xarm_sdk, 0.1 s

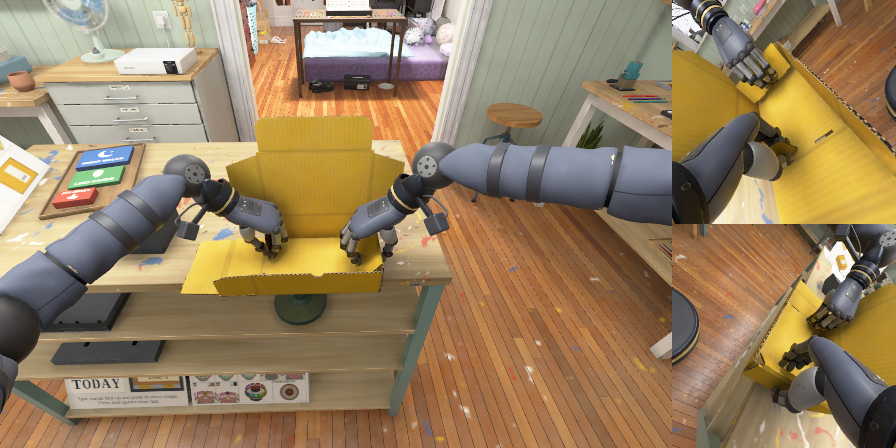R 549 -80 43, 5 -10 -99, 2 100 -10, 33, tips 16 26 124, 21 73 125, 4 75 125, -13 88 122, -28 72 109. L 594 132 18, 11 -2 -99, -1 100 -2, 0, tips 16 -42 122, 21 -53 125, 4 -52 123, -12 -50 121, -24 -49 108. Base. Head -1 42. Camera 127 -2 506, 75 -1 -66, -2 -100 0
right.set_servo_cartesian([548.5, -80.2, 43.1, -174.4, 3.2, 179.3])
right.set_gripper_position(290)
right.move_thumb(15.7, 26.3, 123.7)
right.move_index(21.2, 73.2, 125.3)
right.move_middle(4.0, 74.9, 125.0)
right.move_ring(-12.7, 88.2, 121.9)
right.move_little(-27.5, 72.1, 108.8)
left.set_servo_cartesian([594.0, 132.3, 18.5, -178.9, 6.6, -179.0])
left.set_gripper_position(0)
left.move_thumb(16.3, -41.6, 122.4)
left.move_index(21.5, -53.2, 125.5)
left.move_middle(3.9, -51.5, 123.2)
left.move_ring(-12.3, -49.7, 120.7)
left.move_little(-23.8, -48.7, 108.2)
base.move(0.0, 0.0, 0.0)
head.move(-1.1, 41.9)

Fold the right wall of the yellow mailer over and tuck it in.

right.set_servo_cartesian([552.5, -80.3, 40.0, -174.3, 3.0, 179.3])
right.set_gripper_position(151)
right.move_thumb(15.7, 29.8, 123.2)
right.move_index(21.1, 68.9, 124.4)
right.move_middle(4.0, 73.7, 125.0)
right.move_ring(-12.7, 88.0, 121.9)
right.move_little(-27.2, 70.5, 108.8)
left.set_servo_cartesian([594.3, 135.5, -7.7, -180.1, 4.5, -179.0])
left.move_thumb(21.5, -78.9, 98.9)
left.move_index(18.6, -29.5, 113.1)
left.move_middle(4.8, -41.9, 118.6)
left.move_ring(-11.6, -45.9, 119.0)
left.move_little(-26.5, -48.6, 107.9)
base.move(0.1, 0.0, 0.0)
